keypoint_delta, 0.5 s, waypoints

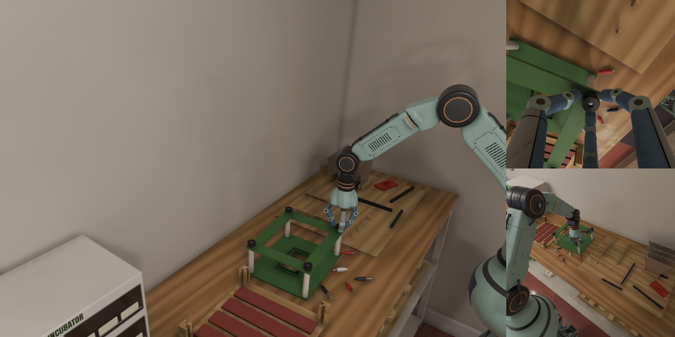R 317 786 1182, 0 100 0, 78 0 -62, 34, tips 0 -25 147, 22 13 146, -22 12 147. Base. Camera 1739, 1 44 90, 100 -2 0

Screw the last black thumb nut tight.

R500500500508500493492500507t500505500i496498500m505497500
